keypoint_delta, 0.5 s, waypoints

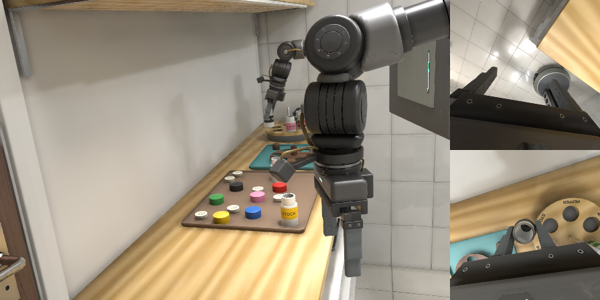R 156 373 1871, -32 94 12, 37 1 93, 42. L 139 322 576, 0 100 0, -2 0 100, 110. Base. Camera 504, -3 27 96, 100 10 0

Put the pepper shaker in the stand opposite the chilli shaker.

R542508602503501527513500500 L500500500 B500500500
